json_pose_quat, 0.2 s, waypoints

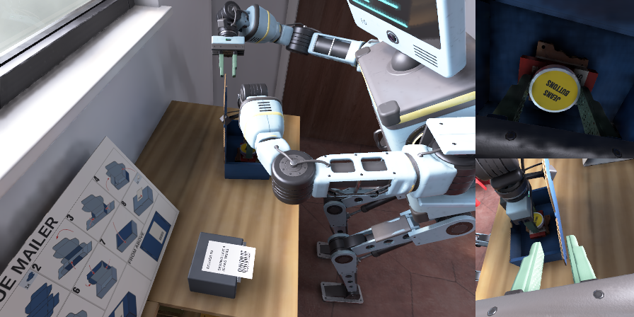R 617 -168 229, -11 76 -64, 99 13 -1, 30. L 520 -2 47, 1 0 -100, 11 -99 0, 58. Base. Camera 503 746 719, 5 -72 -70, -99 -11 4
{"right": {"position": [0.617, -0.168, 0.229], "rotation": [0.322, -0.599, -0.679, -0.277], "gripper": 0.030}, "left": {"position": [0.520, -0.002, 0.047], "rotation": [0.002, 0.998, 0.057, 0.003], "gripper": 0.058}, "base": [0.000, 0.000, 0.000]}

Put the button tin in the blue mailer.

{"left": {"position": [0.520, -0.002, 0.043], "rotation": [0.002, 0.999, 0.054, 0.003], "gripper": 0.072}}
